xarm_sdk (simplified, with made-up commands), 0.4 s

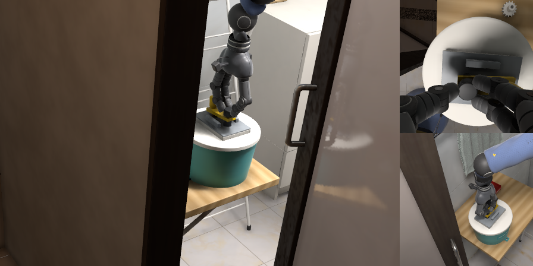R 775 -269 223, 0 0 -100, 20 -98 0, 17, tips 0 -21 176, 15 18 177, -15 18 178. Base. Camera 1647 1128 1083, -42 -75 -50, -89 44 10
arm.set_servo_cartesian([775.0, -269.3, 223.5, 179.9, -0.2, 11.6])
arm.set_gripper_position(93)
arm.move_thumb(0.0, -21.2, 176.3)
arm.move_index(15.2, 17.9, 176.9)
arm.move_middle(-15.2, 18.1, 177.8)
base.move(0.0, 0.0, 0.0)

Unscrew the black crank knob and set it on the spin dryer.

arm.set_servo_cartesian([774.6, -270.2, 225.9, 179.6, -0.4, 35.0])
arm.set_gripper_position(10)
arm.move_thumb(0.0, -11.0, 172.6)
arm.move_index(15.2, 12.7, 174.9)
arm.move_middle(-15.2, 11.0, 175.4)
